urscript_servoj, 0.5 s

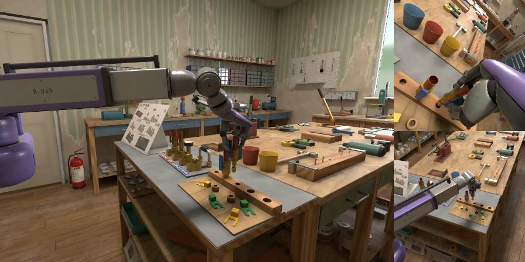R joints 36 94 122 18 -61 -31, 652 -353 157, 0 0 -100, 99 -15 0, 27, tips 15 27 122, 24 69 123, 6 69 123, -8 28 65, -17 31 57. Torso joints 677. Base. Camera 167 -767 323, 62 77 -18, 78 -63 0
servoj([0.6234, 1.6388, 0.122, 0.3221, -1.0665, -0.5431])
rq_move(180)
set_thumb([0.015, 0.027, 0.122])
set_index([0.024, 0.069, 0.123])
set_middle([0.006, 0.069, 0.123])
set_ring([-0.008, 0.028, 0.065])
set_little([-0.017, 0.031, 0.057])
set_torso([0.677])
set_base([0.000, 0.000, 0.0000])

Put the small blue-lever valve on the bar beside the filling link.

servoj([0.5314, 1.7962, 0.063, 0.2356, -1.1928, -0.3985])
rq_move(220)
set_thumb([0.017, 0.046, 0.115])
set_index([0.022, 0.056, 0.120])
set_middle([0.006, 0.059, 0.119])
set_ring([-0.008, 0.029, 0.064])
set_little([-0.017, 0.031, 0.058])
set_base([0.000, 0.000, 0.0002])
